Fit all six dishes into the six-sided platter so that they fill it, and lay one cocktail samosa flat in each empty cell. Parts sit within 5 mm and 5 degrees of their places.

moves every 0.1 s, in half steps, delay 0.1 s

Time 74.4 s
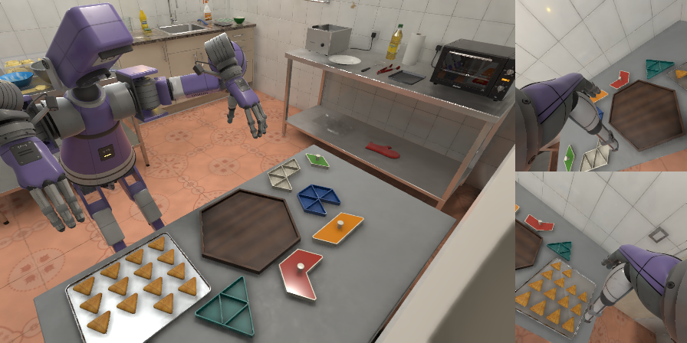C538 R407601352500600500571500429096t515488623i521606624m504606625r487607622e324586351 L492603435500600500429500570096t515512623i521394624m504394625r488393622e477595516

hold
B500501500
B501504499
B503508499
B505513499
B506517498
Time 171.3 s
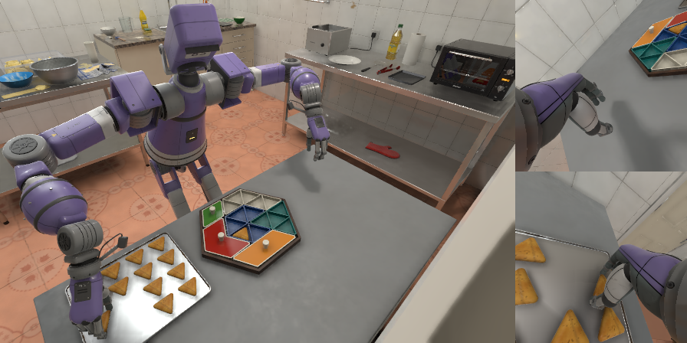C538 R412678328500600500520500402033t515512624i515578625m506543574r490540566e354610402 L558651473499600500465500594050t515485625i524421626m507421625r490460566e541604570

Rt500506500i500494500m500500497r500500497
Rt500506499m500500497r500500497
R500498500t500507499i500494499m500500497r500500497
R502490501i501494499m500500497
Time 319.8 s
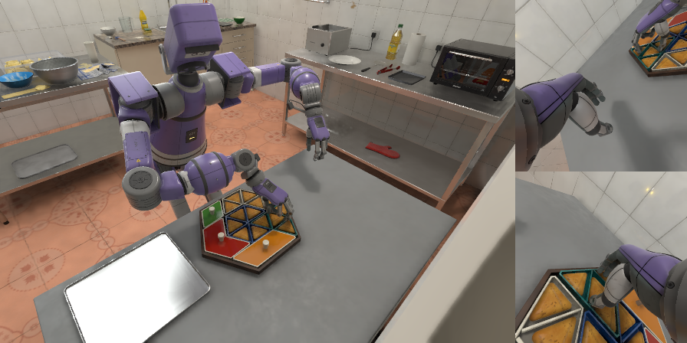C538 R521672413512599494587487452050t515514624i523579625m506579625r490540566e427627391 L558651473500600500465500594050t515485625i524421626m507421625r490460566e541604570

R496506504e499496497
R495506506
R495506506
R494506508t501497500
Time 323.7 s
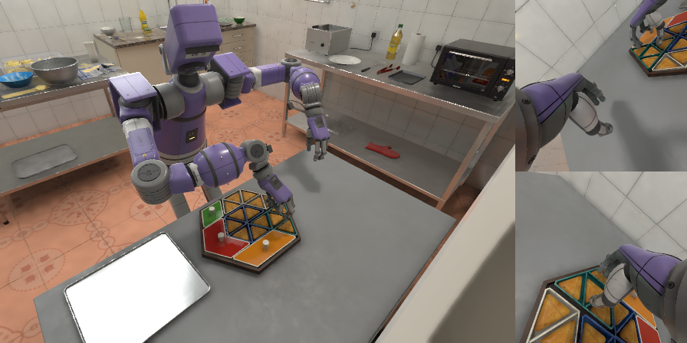C538 R522666411496600506575507435050t515514624i523579625m506579625r490540566e436622393 L558651473500600500465500594050t515485625i524421626m507421625r490460566e541604570

R512514486509520513500
R507518490504514509500
R503518495500508504500
R501514498
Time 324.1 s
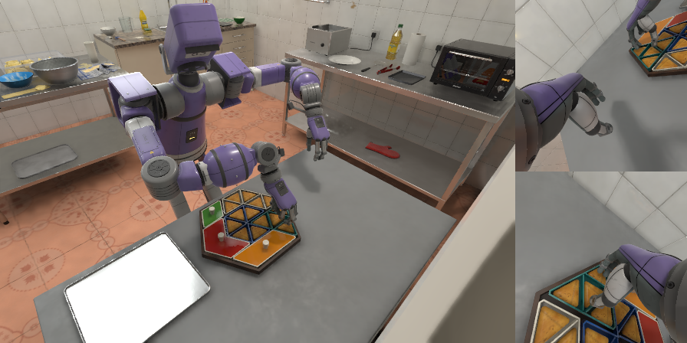C538 R524669409489599512566516427050t515514624i523579625m506579625r490540566e441621396 L558651473499600500465500594050t515485625i524421626m507421625r490460566e541604570

R501512498
R500512500
R500510500
hold
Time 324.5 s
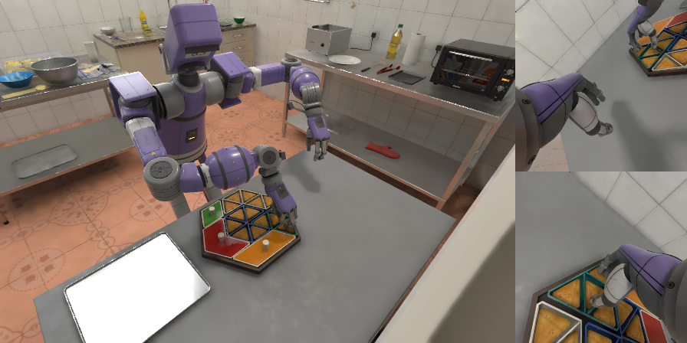C538 R524671409490599511566515426050t515514624i523579625m506579625r490540566e441623396 L558651473499600500465500594050t515485625i524421626m507421625r490460566e541604570

Rm500501500
R499504497i501501500
R500502496
R501502494
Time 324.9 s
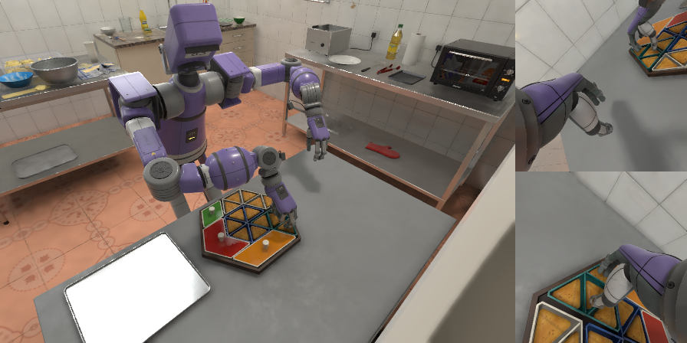C538 R524672408490599511566515426050t515514624i524578625m506579625r490540566e441623396 L558651473499600500465500594050t515485625i524421626m507421625r490460566e541604570

R502502492
R502502492
R501502494
hold
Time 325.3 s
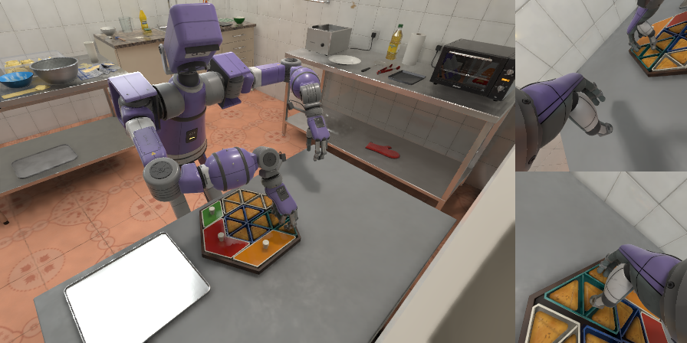C538 R524672407490599511566515426050t515514624i524578625m506579625r490540566e441623396 L558651473499600500465500594050t515485625i524421626m507421625r490460566e541604570

Ri500502501
hold
Ri499503500
hold
hold
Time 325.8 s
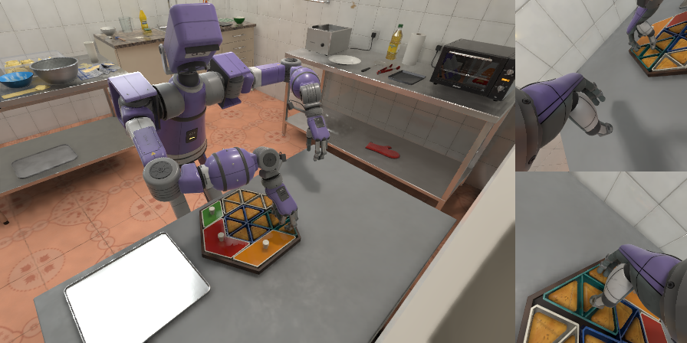C538 R524672407490599511566515426051t515514624i523580625m506580625r490540566e441623396 L558651473499600500465500594050t515485625i524421626m507421625r490460566e541604570

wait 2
R500498500
R498492499
R495490506
R489494512i501499500
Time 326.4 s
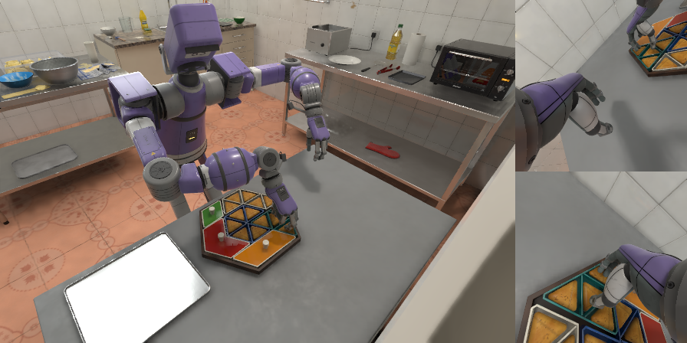C538 R524671407489599511566515426052t515514624i523581625m506580625r490540566e440622396 L558651473499600500465500594050t515485625i524421626m507421625r490460566e541604570

R486500515
R487502513i500498500
R493506510
R497508505
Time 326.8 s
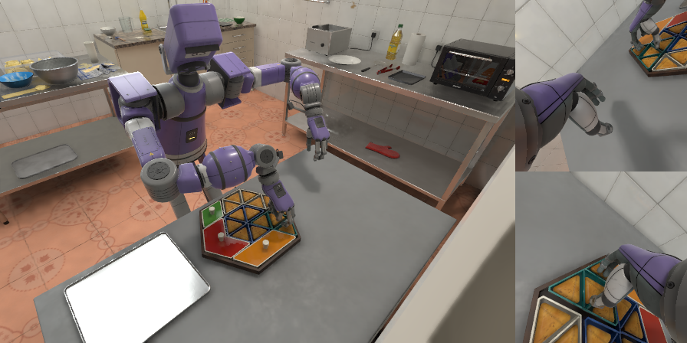C538 R521671410490599511566515426051t515514624i524580625m506580625r490540566e439623395 L558651473499600500465500594050t515485625i524421626m507421625r490460566e541604570

R499508502
R500508500
hold
hold
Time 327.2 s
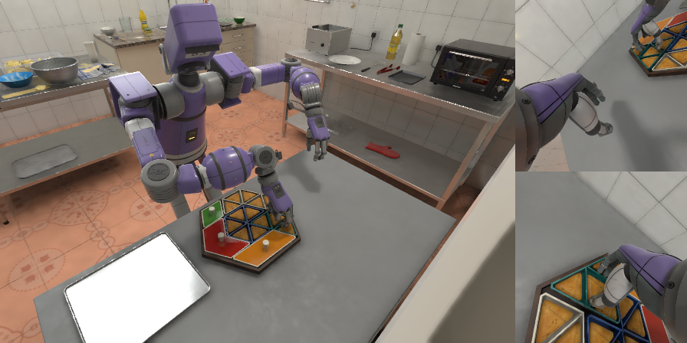C538 R521672410489599511566516426051t515514624i523579625m506580625r490540566e439624395 L558651473499600500465500594050t515485625i524421626m507421625r490460566e541604570

R498500504
R497500505
R496502504
R495502506m500499500
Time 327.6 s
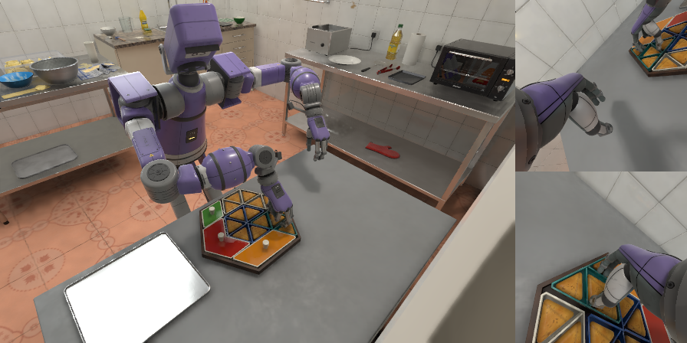C538 R521672411490599511566515426051t515514624i523580625m506580625r490540566e439624395 L558651473499600500465500594050t515485625i524421626m507421625r490460566e541604570

hold
Rm500498500
hold
Ri501499500
hold
Rm500498499
Ri500499500
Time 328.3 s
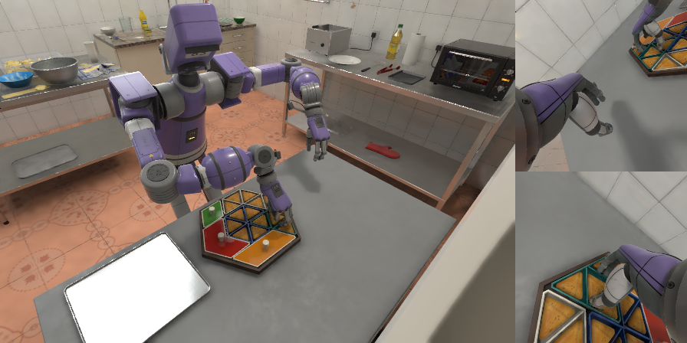C538 R520672411489599511566515426051t515514624i524580625m506579625r490540566e439624395 L558651473499600500465500594050t515485625i524421626m507421625r490460566e541604570

hold
Rm499498500
hold
R500494500i499499500
R500488500
R496484504e498486495
R487484512m501501500
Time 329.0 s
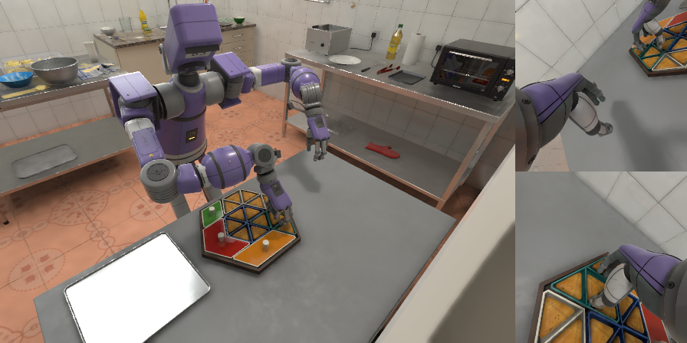C538 R520670412489599511566516426050t515514624i523579625m506578625r490540566e439623395 L558651473499600500465500594050t515485625i524421626m507421625r490460566e541604570

R478488520
R473496527
R477504524
R483510516
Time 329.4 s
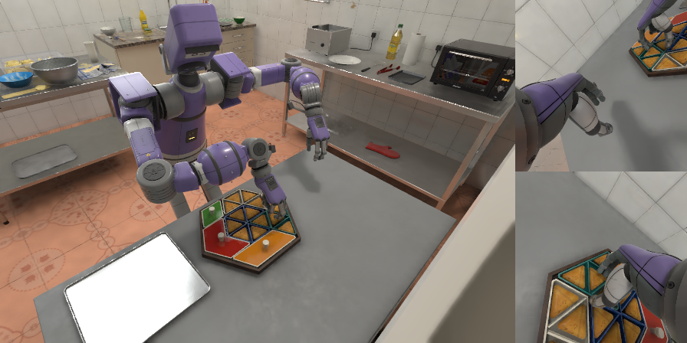C538 R515669417490599511566515426050t515514624i523579625m507579625r490540566e437623394 L558651473499600500465500594050t515485625i524421626m507421625r490460566e541604570

R491512509
R496512503
R500510500
R501506498
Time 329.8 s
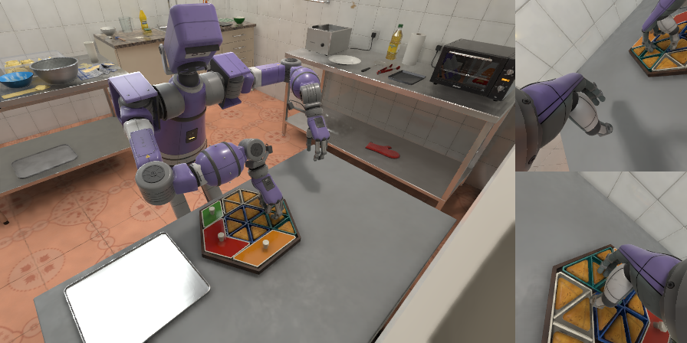C538 R514671418490599511566515426050t515514624i523578625m507579625r490540566e436624394 L558651473499600500465500594050t515485625i524421626m507421625r490460566e541604570

R502504496i501501500
R503504495
R504502493i501502500
R505502494i500503500
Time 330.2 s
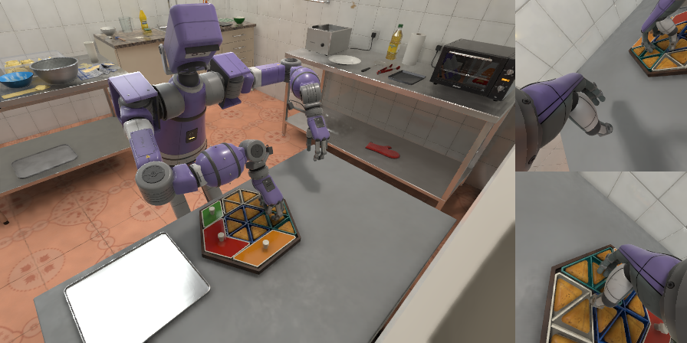C538 R514672417490599511566515426049t515514624i524577625m507579625r490540566e436624394 L558651473499600500465500594050t515485625i524421626m507421625r490460566e541604570

hold
R501500498i500503501
R501494498i500503501
R499488502i500503501
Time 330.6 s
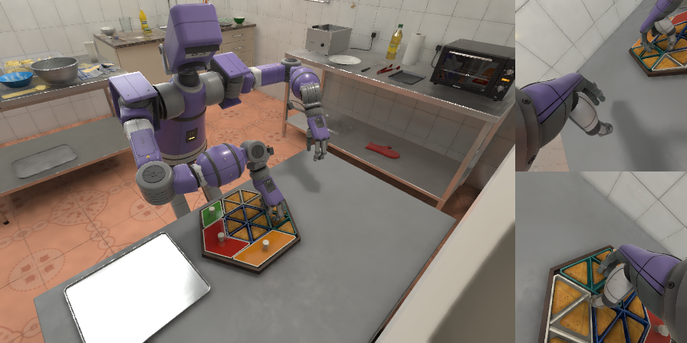C538 R515671416489599511566516426051t515514624i524580626m507579625r490540566e436624394 L558651473499600500465500594050t515485625i524421626m507421625r490460566e541604570

R495484518i500501500
R492484534i500499499
R491488549e515496505
R488492559i500499500e520498510
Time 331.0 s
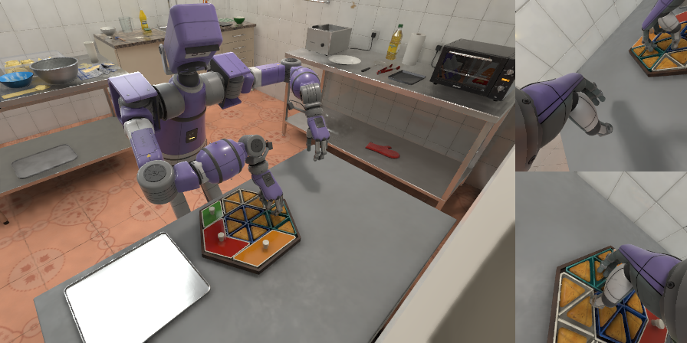C538 R513668423490599511566515426051t515514624i524580625m507579625r490540566e438623395 L558651473499600500465500594050t515485625i524421626m507421625r490460566e541604570

R485500564e522506514
R486506563e523512516
R488512555e521514515
R491512540e514510512
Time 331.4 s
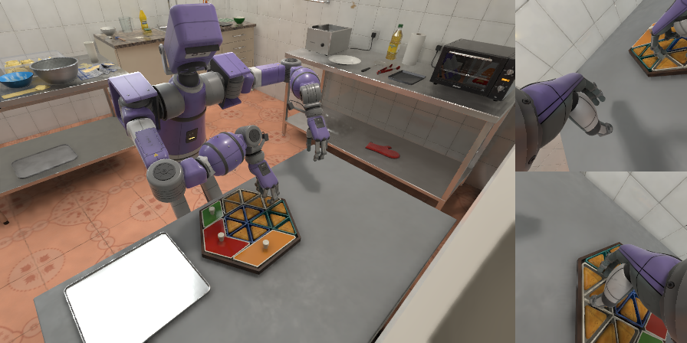C538 R510669436490599511566515426050t515514624i524580626m507579625r490540566e443625398 L558651473499600500465500594050t515485625i524421626m507421625r490460566e541604570

R495514522
R498512508
R500510500
R501506498
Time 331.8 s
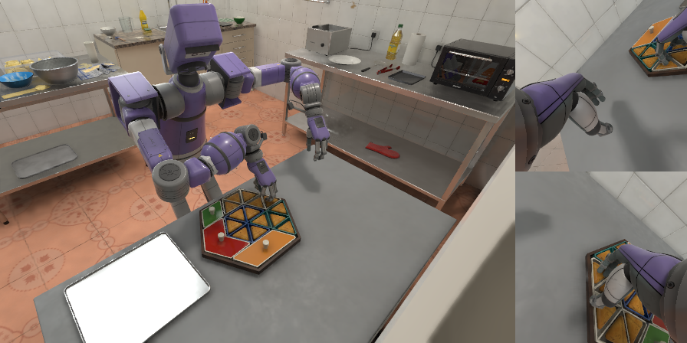C538 R510671439490599511566515426050t515514624i524579625m507579625r490540566e444627399 L558651473499600500465500594050t515485625i524421626m507421625r490460566e541604570

R502506496
R503504495
R502502492
R502502492
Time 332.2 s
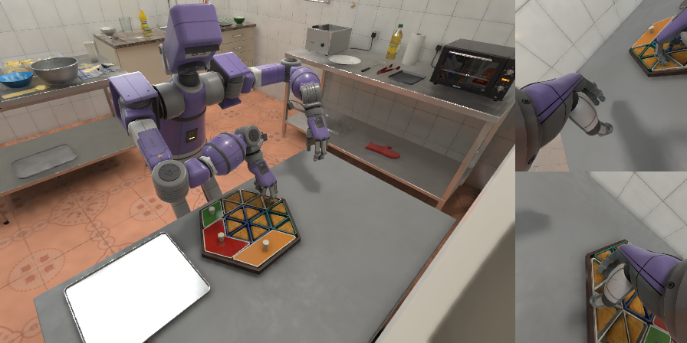C538 R510672438490599511566515426050t515514624i524578625m507579625r490540566e444627399 L558651473499600500465500594050t515485625i524421626m507421625r490460566e541604570

hold
Ri500502500
R500496500
R498488499i500503500
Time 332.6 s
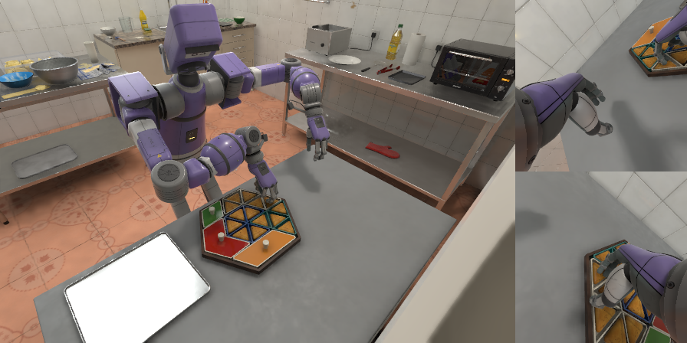C538 R510672437489599511566515426050t515514624i524579625m507579625r490540566e443627399 L558651473499600500465500594050t515485625i524421626m507421625r490460566e541604570

R488484489i500501500
R473484478
R462486469i500499500
R455492464
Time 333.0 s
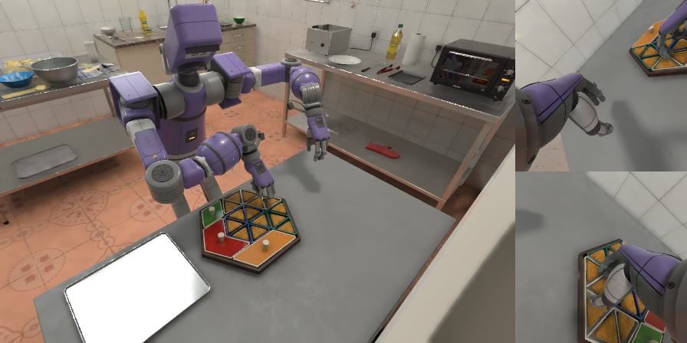C538 R505668433490599511566515426051t515514624i524580625m507579625r490540566e438625395 L558651473499600500465500594050t515485625i524421626m507421625r490460566e541604570

R451500460
R451506460e435494474
R458512468e444494478
R468514475
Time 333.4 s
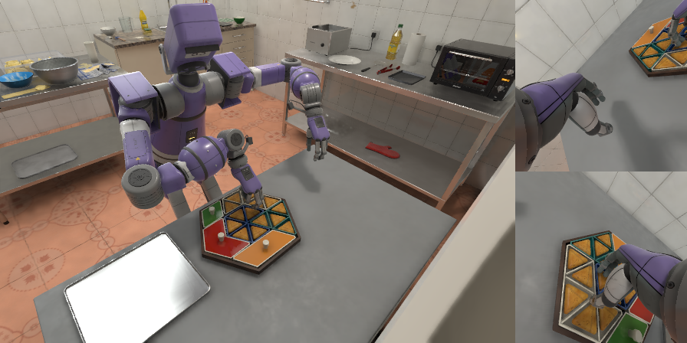C538 R495669425490599511566515426050t515514624i524580625m507579625r490540566e425624390 L558651473499600500465500594050t515485625i524421626m507421625r490460566e541604570

R484514487
R496510496
R500508500
R500506500
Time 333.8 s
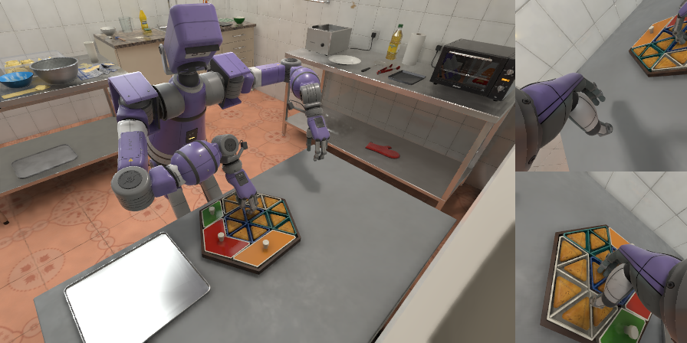C538 R493671423490599511566515426050t515514624i524579625m507579625r490540566e422625389 L558651473499600500465500594050t515485625i524421626m507421625r490460566e541604570

R503506499
R505504498
R508502497
R508502497
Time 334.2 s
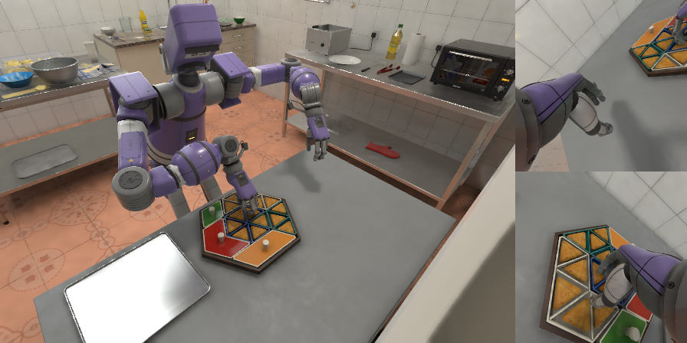C538 R494672423490599511566515426050t515514624i524578625m507579625r490540566e422626389 L558651473499600500465500594050t515485625i524421626m507421625r490460566e541604570

Ri500502500
R502500501
R502494501i500503500
R502488501i500503501
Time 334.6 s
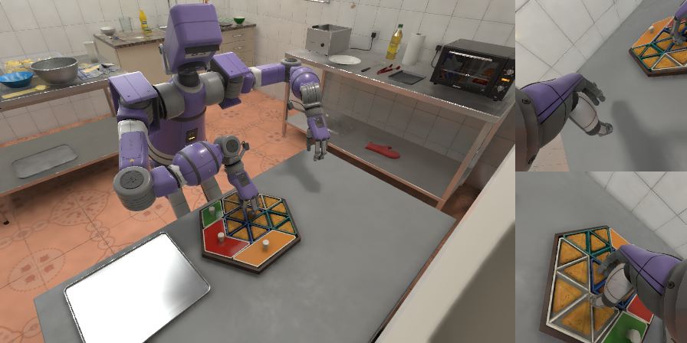C538 R495671423489599511566515426050t515514624i524579625m507579625r490540566e423625390 L558651473499600500465500594050t515485625i524421626m507421625r490460566e541604570

R500482500i500501500
R500482500i500499500
R500488500
hold
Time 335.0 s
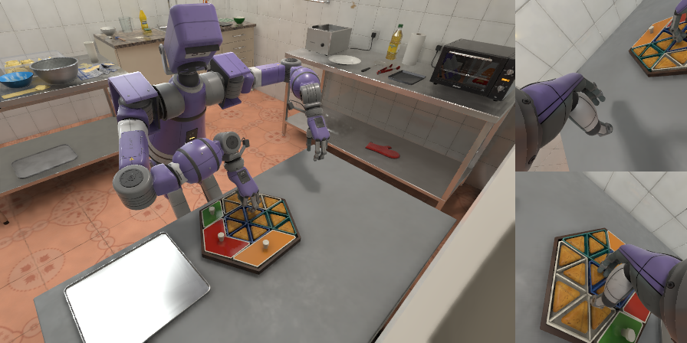C538 R495668423489599511566516426051t515514624i524580625m507579625r490540566e424624389 L558651473499600500465500594050t515485625i524421626m507421625r490460566e541604570

hold
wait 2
R482500518
R462500539
R451500553e497508501
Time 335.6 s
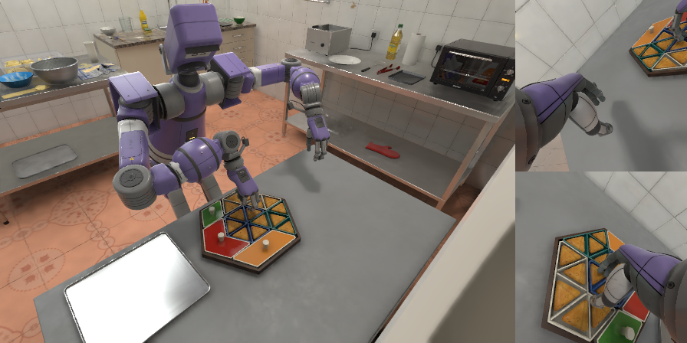C538 R492668425489599511566515426051t515514624i524580625m507579625r490540566e423625389 L558651473499600500465500594050t515485625i524421626m507421625r490460566e541604570

R446502558e504496500
R450504555e513480497
R459508546e519468494
R470510532502500501500e515476496
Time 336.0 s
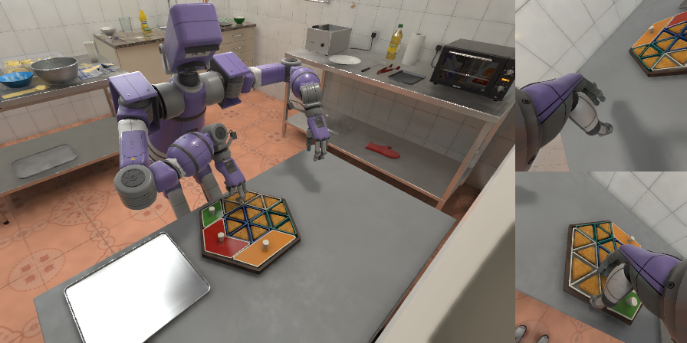C538 R481669437490599511566515426050t515514624i524580625m507579625r490540566e426622389 L558651473499600500465500594050t515485625i524421626m507421625r490460566e541604570

R482510518e507488499
R492510507e504490500
R498510504e504490500
R500510500e502496501
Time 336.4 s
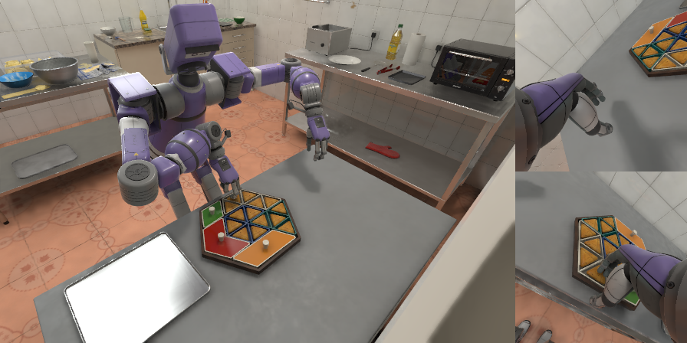C538 R478671441490599512566516426050t515514624i524580625m507579625r490540566e427619389 L558651473499600500465500594050t515485625i524421626m507421625r490460566e541604570

R500506500e500498500
R501506503
R502504505
R502502505
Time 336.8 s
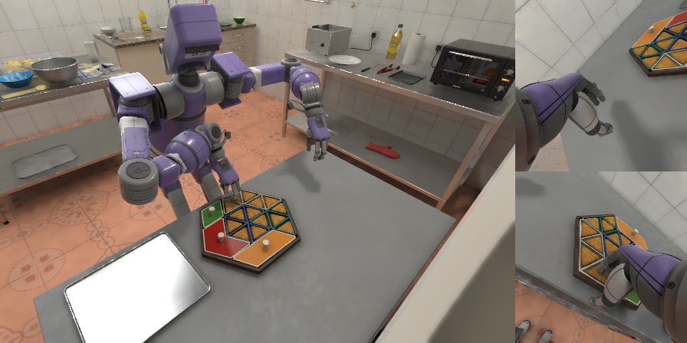C538 R478672441490599512566515426050t515514624i523579625m507579625r490540566e428619389 L558651473499600500465500594050t515485625i524421626m507421625r490460566e541604570

R502502505
hold
hold
R500494500
